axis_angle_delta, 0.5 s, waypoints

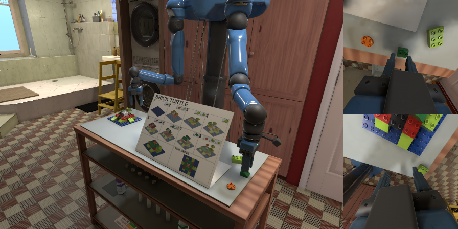R 340 -360 78, -1 1 -100, 51 -86 -1, 63. L 530 531 57, 1 0 -100, -100 -5 -1, 31. Base. Camera 1268 762 554, -71 -60 -36, -65 76 0

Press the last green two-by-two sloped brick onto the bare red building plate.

right position: 0.0 0.0 0.0
left position: -0.3 -0.5 -1.1; rotation: -0.01 0.02 1.00 0.5
base: 0.0 0.0 0.0
